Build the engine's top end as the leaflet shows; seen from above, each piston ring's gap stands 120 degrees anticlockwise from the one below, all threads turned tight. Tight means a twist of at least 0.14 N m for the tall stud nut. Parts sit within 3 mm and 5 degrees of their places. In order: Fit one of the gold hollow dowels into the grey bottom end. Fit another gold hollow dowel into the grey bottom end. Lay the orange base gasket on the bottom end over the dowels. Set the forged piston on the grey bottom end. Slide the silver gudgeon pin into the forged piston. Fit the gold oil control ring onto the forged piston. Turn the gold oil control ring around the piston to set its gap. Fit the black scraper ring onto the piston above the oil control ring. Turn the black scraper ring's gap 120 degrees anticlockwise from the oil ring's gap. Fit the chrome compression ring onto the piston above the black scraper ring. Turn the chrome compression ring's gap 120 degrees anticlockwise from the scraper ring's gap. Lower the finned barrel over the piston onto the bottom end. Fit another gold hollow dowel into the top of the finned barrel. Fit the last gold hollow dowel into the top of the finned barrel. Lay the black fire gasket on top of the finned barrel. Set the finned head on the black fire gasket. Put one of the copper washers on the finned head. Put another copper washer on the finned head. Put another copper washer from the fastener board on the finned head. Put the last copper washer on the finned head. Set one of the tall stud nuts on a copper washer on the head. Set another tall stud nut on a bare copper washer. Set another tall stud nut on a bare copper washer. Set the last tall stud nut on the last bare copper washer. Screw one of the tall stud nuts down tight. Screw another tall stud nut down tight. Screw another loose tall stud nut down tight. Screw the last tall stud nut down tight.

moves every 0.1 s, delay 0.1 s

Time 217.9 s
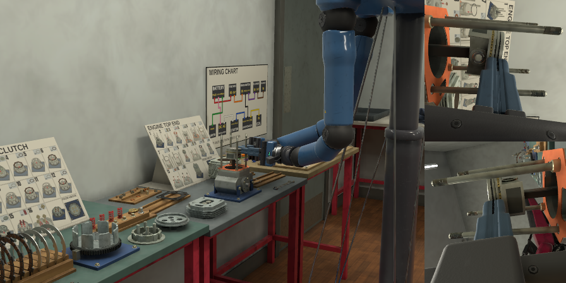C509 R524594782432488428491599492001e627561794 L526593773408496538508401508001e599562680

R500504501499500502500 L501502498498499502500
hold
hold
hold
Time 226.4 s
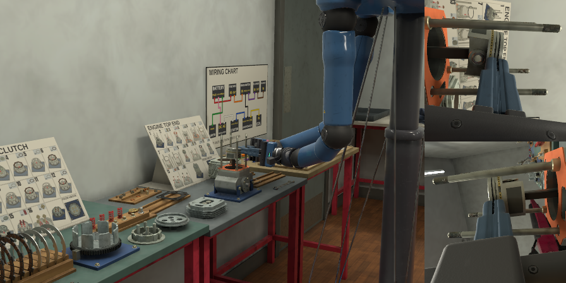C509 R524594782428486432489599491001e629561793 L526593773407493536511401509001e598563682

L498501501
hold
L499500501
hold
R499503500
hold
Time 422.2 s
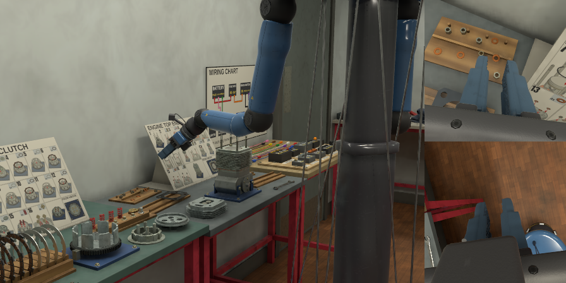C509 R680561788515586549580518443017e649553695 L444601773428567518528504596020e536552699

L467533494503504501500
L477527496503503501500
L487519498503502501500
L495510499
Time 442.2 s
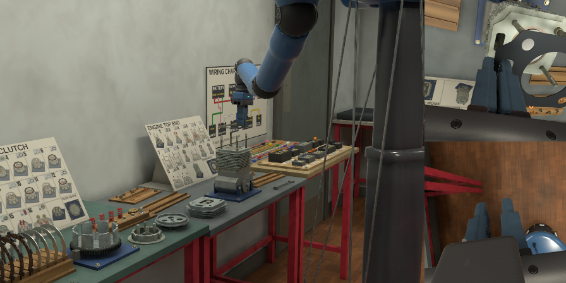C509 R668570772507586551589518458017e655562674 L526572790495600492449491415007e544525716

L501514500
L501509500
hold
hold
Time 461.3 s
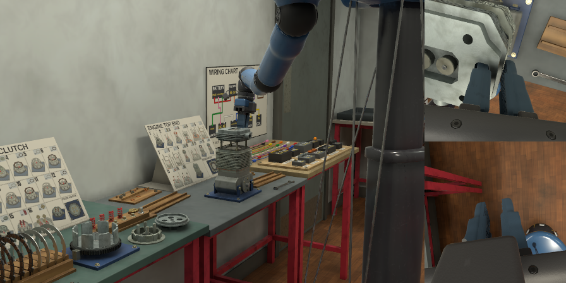C509 R668570771507586551589518458017e655562674 L526578789489598483550521584016e546520720

L501494500500500500500
L501496500500500499500
L501505499
L501514499
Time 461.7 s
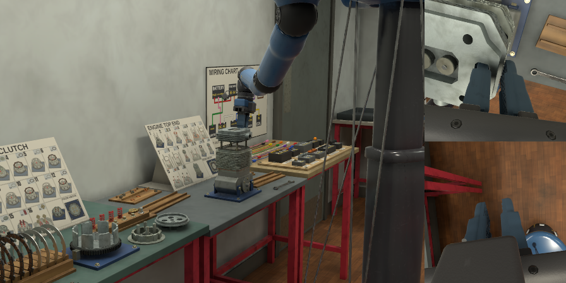C509 R668570771507586551589518458017e655562674 L526579789490598484551519584016e545521720

L501511499
hold
hold
hold
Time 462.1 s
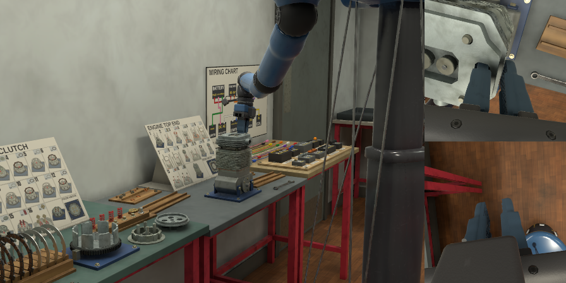C509 R668570771507586551589518458017e655562674 L527584789491598484551519584016e545521720

L501499500
L501504500
L501504500
L501502500
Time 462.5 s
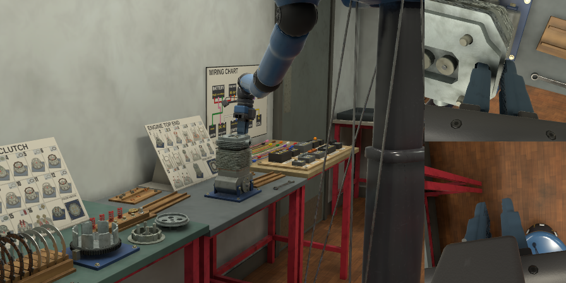C509 R668570771507586551589518458017e655562674 L527585789490598484551519584016e545520720

L501501500
L501500500
hold
hold
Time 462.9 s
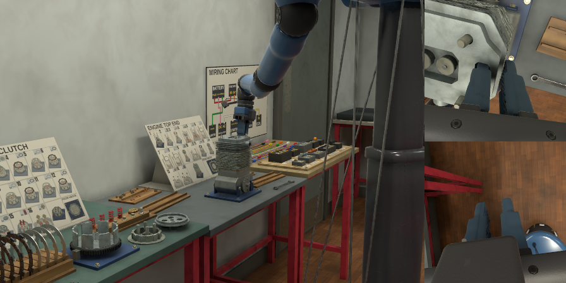C509 R668570771507586551589518458017e655562674 L527586789490598484551519584016e545519721

L501502500504500497510
L501502501507500496500
L501501501507500496500
L501500502507500496503
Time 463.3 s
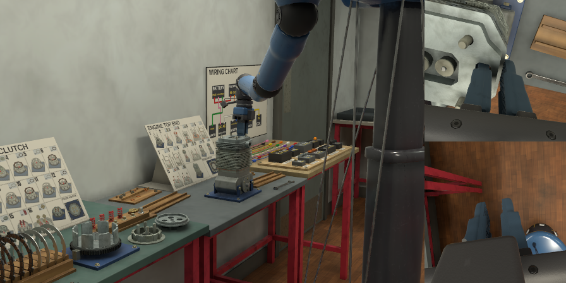C509 R668570771507586551589518458017e655562674 L527586790494599492552510585019e545525717

L501501501506500496500
L501501500505500496500
L500499499503500498500
hold
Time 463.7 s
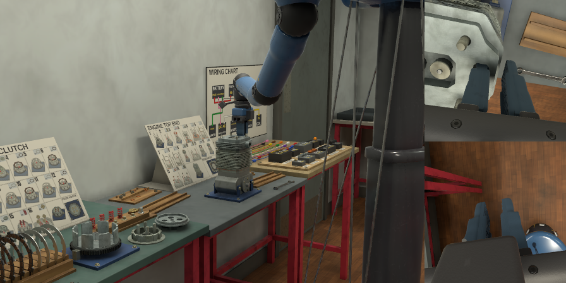C509 R668570771507586551589518458017e655562674 L527586790500600500552500586018e544530712

hold
hold
hold
hold
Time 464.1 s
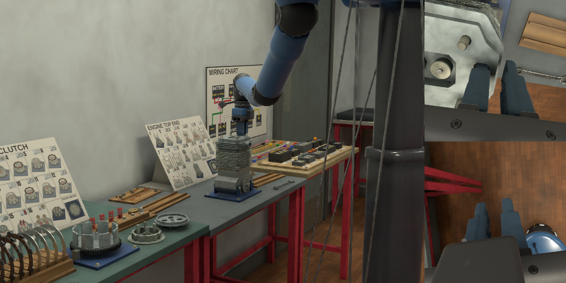C509 R668570771507586551589518458017e655562674 L527586790500600500552500586018e544531712

L500493500
L500484500
L500477500
L500475500500500500507
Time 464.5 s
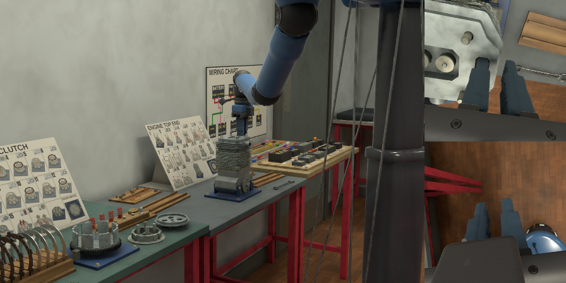C509 R668570771507586551589518458017e655562674 L527581790500600501552500586018e544531712

L500481500
L500490499
hold
L500499500
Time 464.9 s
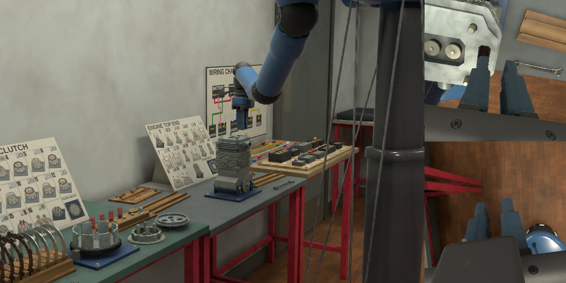C509 R668570771507586551589518458017e655562674 L527574790500600501552499586022e543530713

hold
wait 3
B501500500
B504499500
B509499500
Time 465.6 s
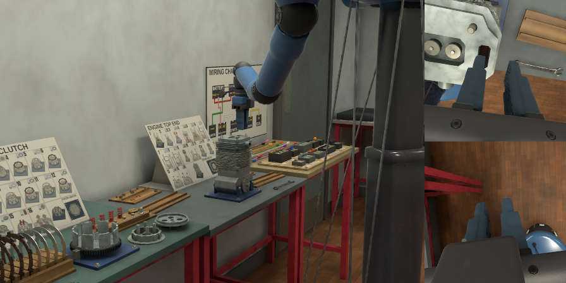C509 R668570771507586551589518458017e655562674 L527574790500600501552500586025e543529713

B514499500
B518498500
B521497501
B525497501
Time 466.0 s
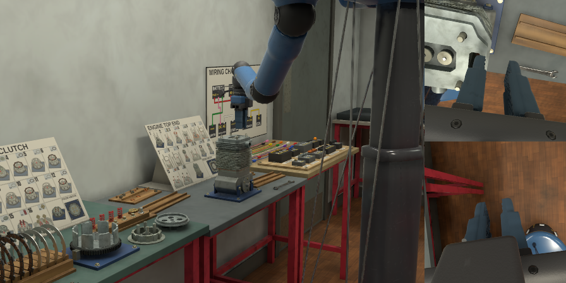C509 R667570776506586551589518458017e653562679 L526574795500600501552499586025e542530718

B528496500
B531496500
B532496500
B534496500
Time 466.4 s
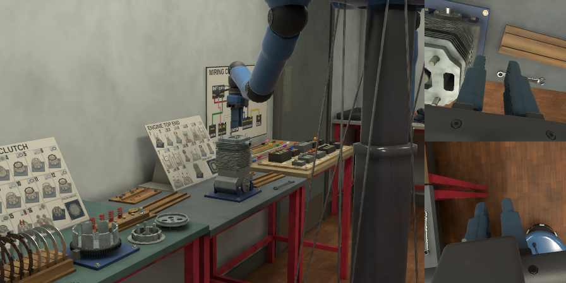C509 R663570788506586551589518458017e650562691 L522574807500600501552499586025e538530730

B535496501
B535496501
L500500500 B534496500
B534496500
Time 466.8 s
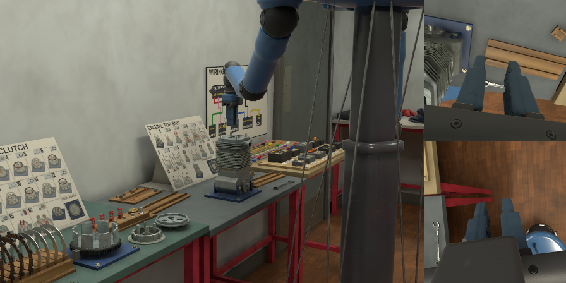C509 R659570802506586551589518458017e645562706 L518574820500600501551500586025e533529745

B532496501
B530496501
B528496500
B525497500
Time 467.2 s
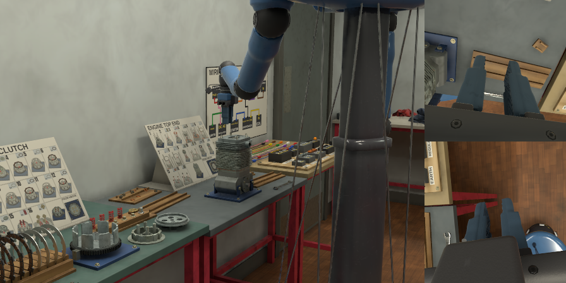C509 R654570818506586551589518458017e641562720 L513575836500600500551500586025e529529759

B521498500
B517498500
B512498500
B508499500
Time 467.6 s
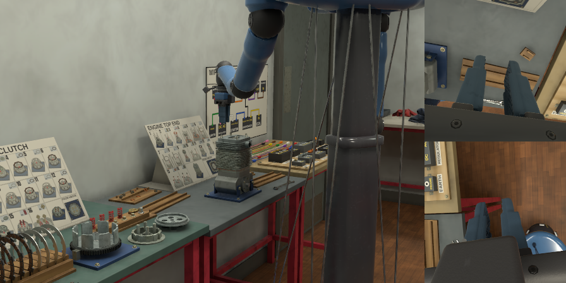C509 R651570827506586551589518458017e638562730 L510575845500600500551500586025e526529768

hold
hold
hold
hold
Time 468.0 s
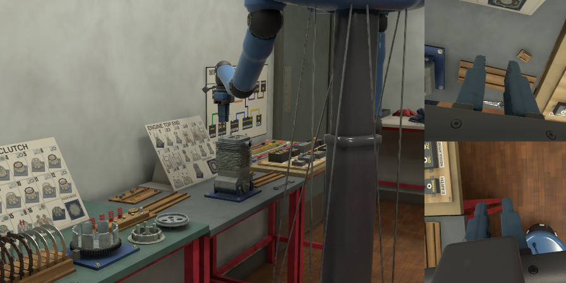C509 R651570829506586551589518458017e637562732 L509575848500600500551500586025e526529770

hold
hold
L496502496501495503500
L490505490502489507500
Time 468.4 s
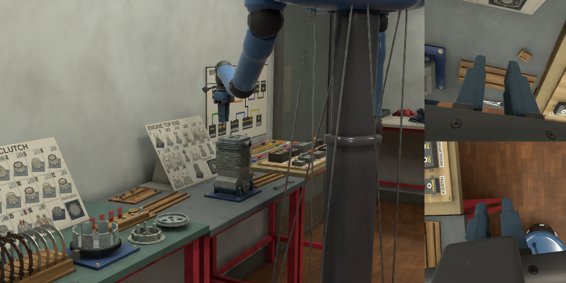C509 R651570829506586551589518458017e637562732 L509574847500600501551500586025e526529770

L482509480502485509500
L475513470502484510500
L469517463502485511500
L466519460502487510500
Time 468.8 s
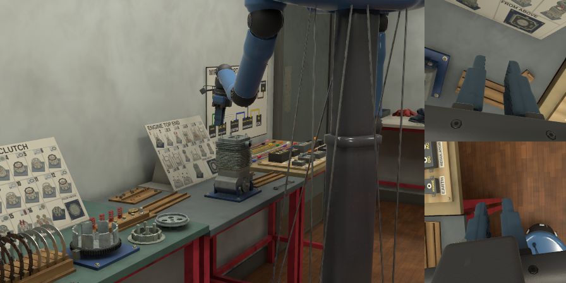C509 R651570829506586551589518458017e637562732 L502578839487599502533502595025e527538762

L466519460501488509500
L467519460500489509500
L467519460500491508500
L467519460501492508500
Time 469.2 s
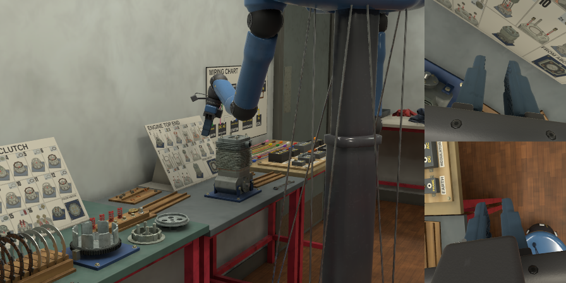C509 R650570829506586551589518458017e637562732 L487587821472596500514504599025e526549747

L467519459501492508500
L467519459500492508500
L467519460500493507500
L468519461500493507500
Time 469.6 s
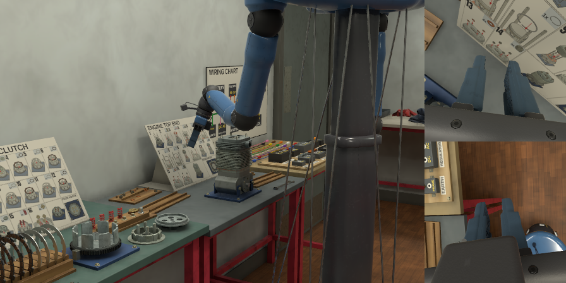C509 R651570829506586551589518458017e637562732 L472596803462592497501503600025e527556733

L468520460500493507500
L467519460500494507500
L467519460499494507500
L467520461499494508500
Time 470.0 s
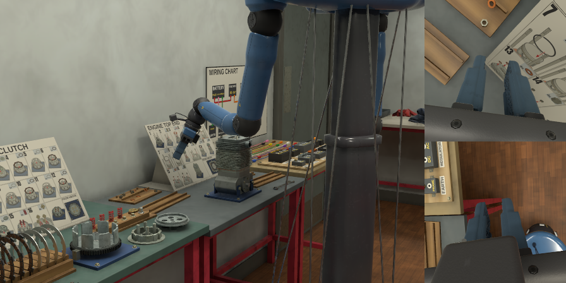C509 R651570829506586551589518458017e637562732 L458605785453588493490503599025e528560721

L468520462500495508500
L468521461500495507500
L467521462499494508500
L467522463499494509500
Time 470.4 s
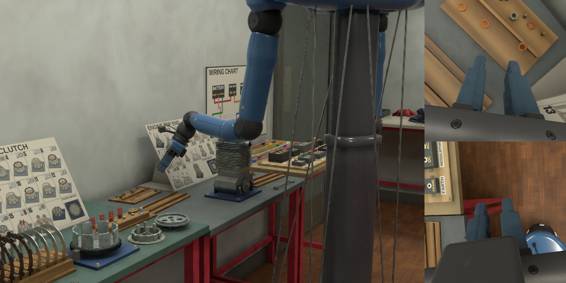C509 R651570829506586551589518458017e637562732 L445612769445583489483502598025e529561714

L468521466499495509500
L471519470499495508500
L477515479499496507500
L485511488499497506500
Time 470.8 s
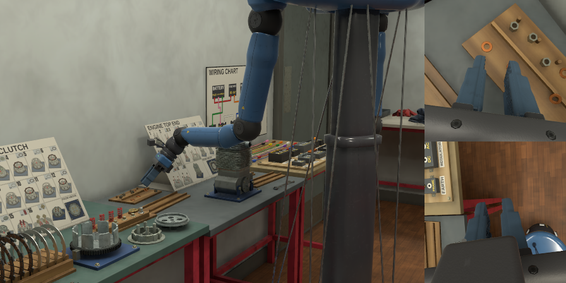C509 R651570829506586551589518458017e637562732 L429623751436574481473501596025e527561713

L493505495
hold
hold
hold
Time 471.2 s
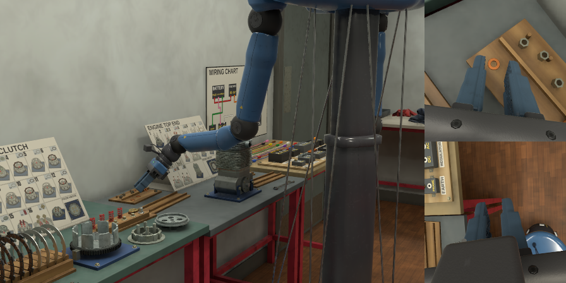C509 R651570829506586551589518458017e637562732 L425626748433571479470500595025e525561713

hold
L493505498
L487509497
L486511497
L488512497
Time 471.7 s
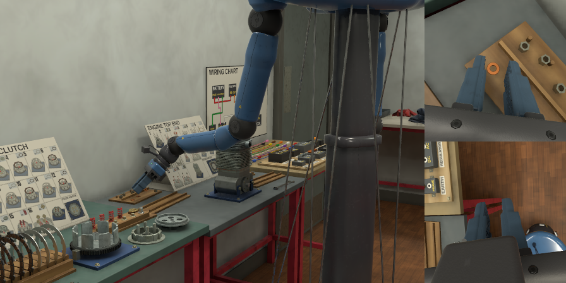C509 R651570829506586551589518458017e637562732 L423628747433571479470500595025e523560715

L493511497
L497509499
L500507500
L500503500
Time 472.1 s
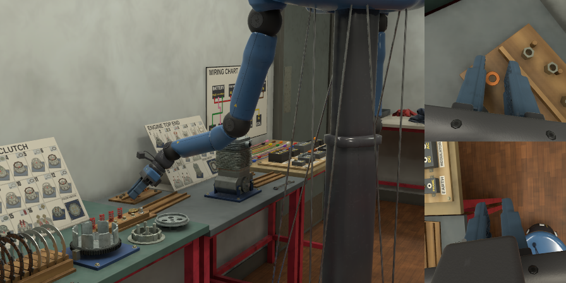C509 R650570829506586551589518458017e637562732 L419633746433571479470500595025e518559717

L500501500
hold
hold
L500501500500500500497
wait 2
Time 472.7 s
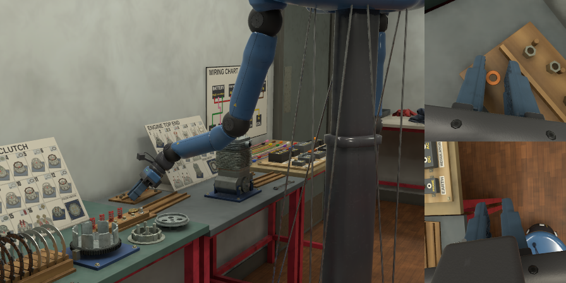C509 R651570829506586551589518458017e637562732 L419634746432571479470500595025e518559717

hold
L500501500500500500497
hold
L500501500500500500497
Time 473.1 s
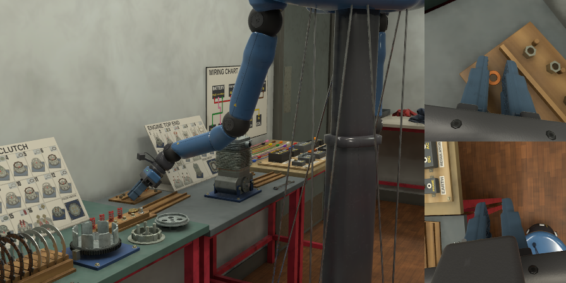C509 R651570829506586551589518458017e637562732 L419634746432570479470500595019e518559717

hold
L500501500500500500497
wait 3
L500490500500500499491
L501479500500501499491
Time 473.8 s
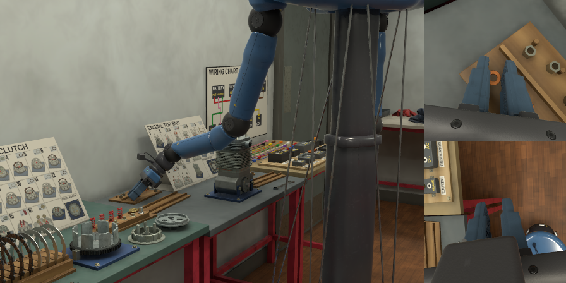C509 R651570829506586551589518458017e637562732 L419634746432570479470500595017e518559717

L505468500499504501492
L513461500498507502500
L523458505498509503500
L531458510498509503500
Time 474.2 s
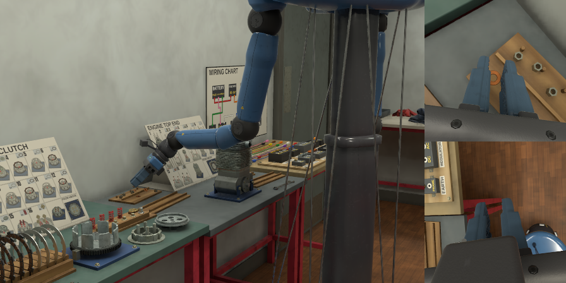C509 R650570829506586551589518458017e637562732 L423619747430569483478501597017e526561712

L535461513498508502500
L538465516499508502500
L540468518499508502500
L541469518500508501500
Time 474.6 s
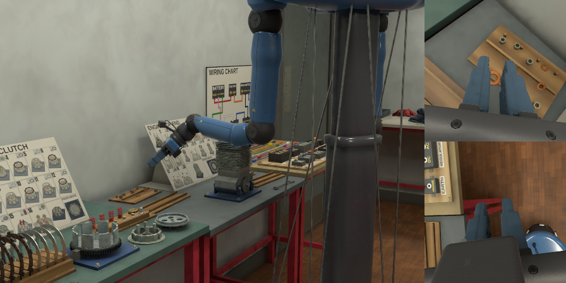C509 R651570829506586551589518458017e637562732 L439602753426566491491503600017e538563703

L542471519500508500500
L544473520500507500500
L544474521500507500500
L544475521500508500500
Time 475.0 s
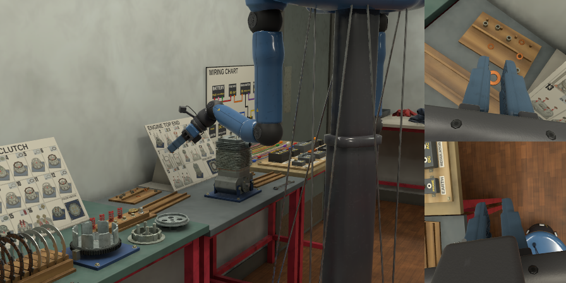C509 R651570829506586551589518458017e637562732 L458589762425566500502503600017e544563696

L545476522500508499500
L546477522501507499500
L546478522501507499500
L546480523500507498500
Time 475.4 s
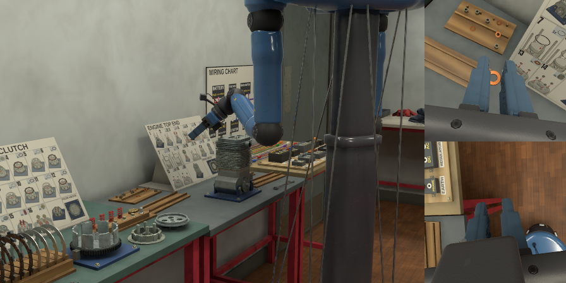C509 R651570829506586551589518458017e637562732 L478578772426566509514502599017e543562693

L547481524500507497500
L547483523501507497500
L545486522501507498500
L541490520500506498500
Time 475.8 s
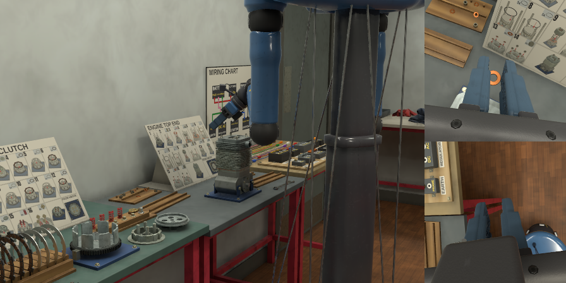C509 R651570829506586551589518458017e637562732 L496571781429568516524501597017e541563698

L535497517500505498500
L527504514500504498500
L516511508
L506514503500501499500
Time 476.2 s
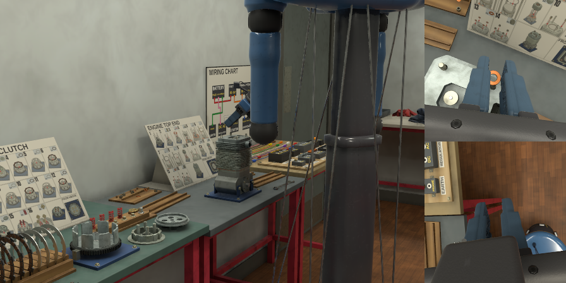C509 R651570829506586551589518458017e637562732 L513570789432570522531500595017e541563704

L501510500
hold
hold
hold
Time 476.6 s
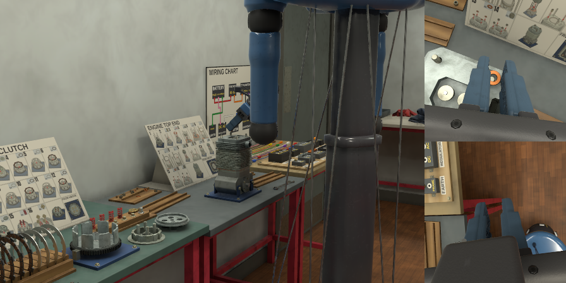C509 R650570829506586551589518458017e637562732 L513573789433571522532500595017e541563703

L500500500
L500502499
L500506499
L500508499
hold
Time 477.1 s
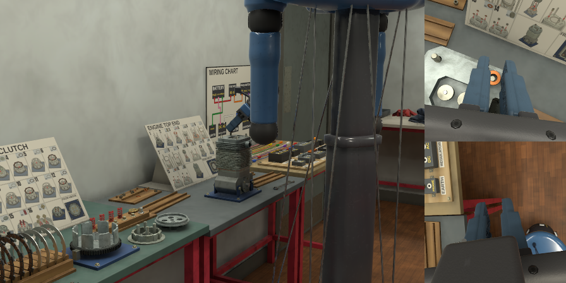C509 R651570829506586551589518458017e637562732 L513575789433571522532500595017e541563702

hold
hold
hold
L500501500
L500503500
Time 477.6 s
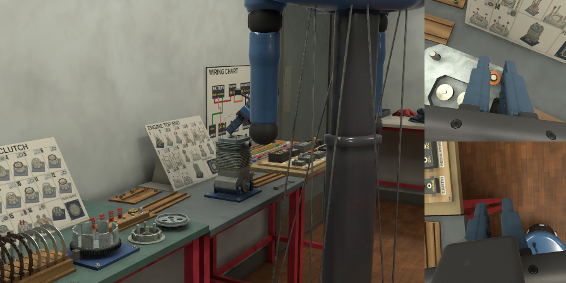C509 R651570829506586551589518458017e637562732 L513576788433571522532500595017e541563701

L500504500
L500503500
hold
hold
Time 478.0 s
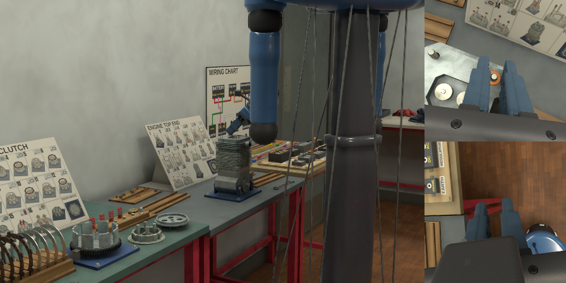C509 R651570829506586551589518458017e637562732 L513577788433571522532500595017e541563701

hold
L500500500500500500510
L500500500500500500508
hold
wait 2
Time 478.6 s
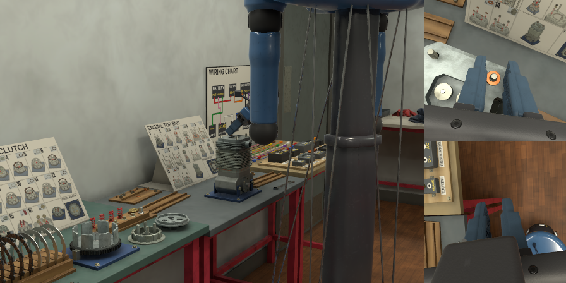C509 R651570829506586551589518458017e637562732 L513578788433571522532500595025e540563701

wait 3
L499489499
L495480498500500501500
L483481494499499502500
L468488488497498502500
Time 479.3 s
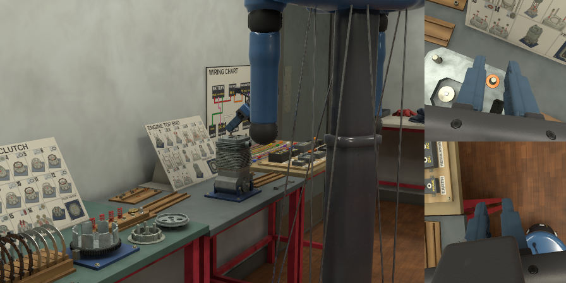C509 R651570829506586551589518458017e637562732 L513574788433571523532500595025e541563702

L457499484497498502500
L452508482498498502500
L450513481499498501500
L451517482499498500500
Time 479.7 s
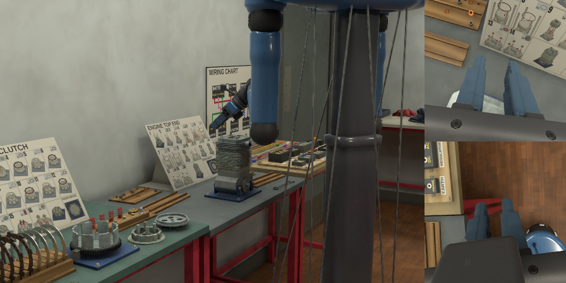C509 R651570829506586551589518458017e637562732 L495572782430569518529505596025e541563698

L452521483499498500500
L453524483500498500500
L454526483500498500500
L455528484500498500500
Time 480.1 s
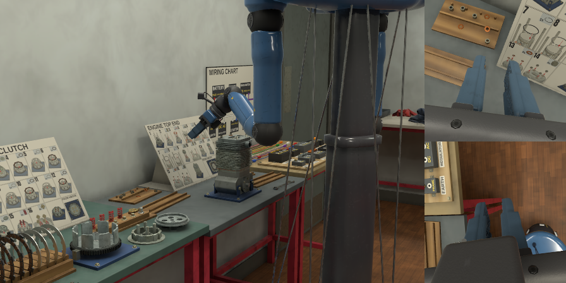C509 R651570829506586551589518458017e637562732 L473581774430570515526505596025e543563694

L456529485501497500500
L457532486501497500500
L459534487501497500500
L461536488501497500500
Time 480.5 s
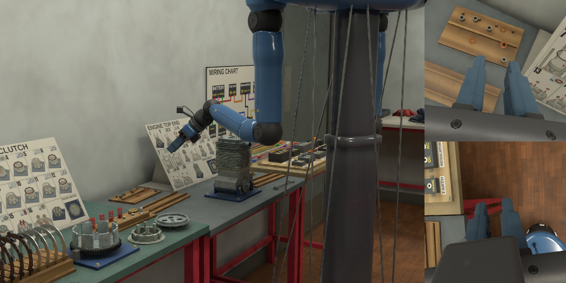C509 R651570829506586551589518458017e637562732 L454594767430570513522505597025e544563697

L463539489501497499500
L465541490502497499500
L470542492502496500500
L476541494502496500500
